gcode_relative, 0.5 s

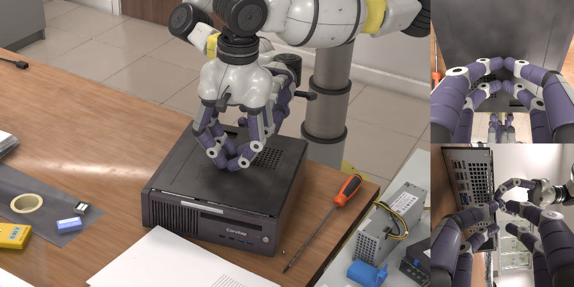R 761 182 110, 94 32 12, -11 -4 99, 14, tips 30 -20 234, 29 20 234, -29 20 234, -29 -19 234. L 943 245 118, 0 0 -100, 32 -95 0, 0, tips 30 15 231, 29 -8 232, -29 -12 231, -29 11 231. Camera 1924 924 930, -67 -50 -55, -61 79 2

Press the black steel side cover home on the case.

T1 G91 G1 X0.0 Y-0.1 Z0.0 A0.0 B0.0 C0.0 S14.0
T2 G91 G1 X-0.7 Y-0.3 Z-6.8
T2 M100 (thumb) 0.0 -25.8 -11.4
T2 M100 (index) 0.0 33.6 -19.4
T2 M100 (middle) 0.0 33.1 -18.9
T2 M100 (ring) 0.0 -34.1 -18.9
